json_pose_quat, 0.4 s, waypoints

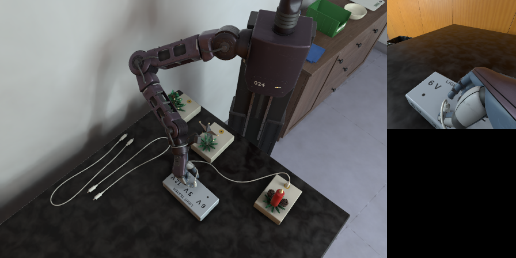R 409 -180 1078, 7 60 -80, 97 -22 -8, 16, tips 13 20 104, 13 59 106, 6 37 62, -8 34 55, -18 32 50. Base. Camera 856 -52 2071, -55 -16 -82, -28 96 0
{"arm": {"position": [0.409, -0.180, 1.078], "rotation": [0.229, -0.747, -0.582, -0.224], "gripper": 0.016, "thumb": [0.013, 0.020, 0.104], "index": [0.013, 0.059, 0.106], "middle": [0.006, 0.037, 0.062], "ring": [-0.008, 0.034, 0.055], "little": [-0.018, 0.032, 0.050]}, "base": [0.000, 0.000, 0.000]}

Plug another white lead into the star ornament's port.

{"arm": {"position": [0.408, -0.185, 1.093], "ring": [-0.009, 0.034, 0.055], "little": [-0.018, 0.032, 0.049]}}
